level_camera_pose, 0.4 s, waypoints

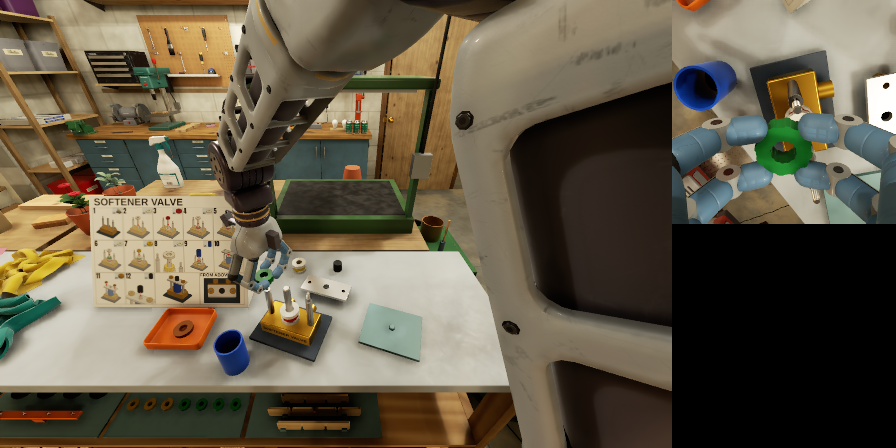R -150 375 372, -1 100 1, 50 0 86, 19, tips 18 -18 131, 18 17 131, -18 15 131, -18 -16 131. Camera 552, 0 54 84, 100 0 0
R463594343499600501550500586019t500500500i500500500m500500500r500500500

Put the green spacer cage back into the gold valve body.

R473597343499600500533500594004t500503499i500494497m500494497r500508496
